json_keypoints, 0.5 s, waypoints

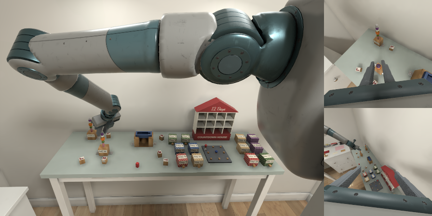R 541 -32 598, 23 72 -65, 91 -40 -13, 128. L 432 726 146, 33 44 -83, 81 -59 1, 26. Base. Camera -265 318 662, 90 11 -43, 13 -99 4
{"right": {"points": [514.1, -118.9, 676.2, 474.0, -2.5, 607.5, 608.5, -61.5, 588.5]}, "left": {"points": [392.2, 672.8, 246.4, 450.6, 712.4, 146.6, 413.3, 739.6, 146.3]}, "base": [0.0, 0.0, 0.000]}

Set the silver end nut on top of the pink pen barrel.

{"right": {"points": [514.2, -119.0, 676.2, 474.0, -2.6, 607.6, 608.4, -61.5, 588.5]}, "left": {"points": [396.2, 612.8, 275.4, 448.8, 658.4, 175.3, 410.2, 677.5, 173.0]}}
